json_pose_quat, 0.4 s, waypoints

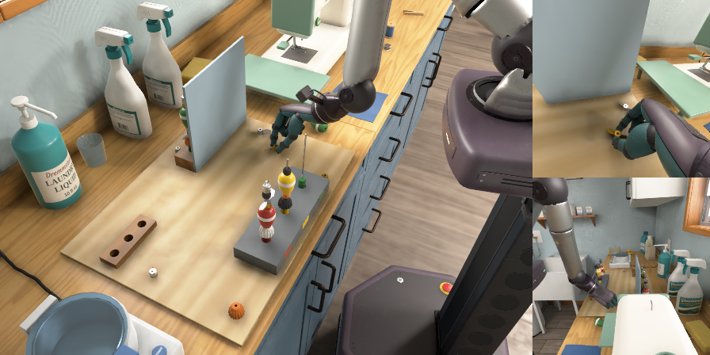R 489 -37 905, 38 32 -87, 64 -76 0, 2, tips 15 34 124, 16 58 126, 6 44 72, -10 40 63, -21 39 57. Base. Camera 338 780 1608, 15 -70 -70, -98 -22 0
{"arm": {"position": [0.489, -0.037, 0.905], "rotation": [0.090, -0.908, -0.331, -0.242], "gripper": 0.002, "thumb": [0.015, 0.034, 0.124], "index": [0.016, 0.058, 0.126], "middle": [0.006, 0.044, 0.072], "ring": [-0.010, 0.040, 0.063], "little": [-0.021, 0.039, 0.057]}, "base": [0.000, 0.000, 0.000]}

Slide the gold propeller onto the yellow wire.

{"arm": {"position": [0.484, 0.008, 0.957], "rotation": [0.110, -0.877, -0.405, -0.232], "gripper": 0.000, "thumb": [0.015, 0.039, 0.123], "index": [0.017, 0.053, 0.124], "middle": [0.006, 0.044, 0.069], "ring": [-0.010, 0.041, 0.061], "little": [-0.021, 0.040, 0.055]}}
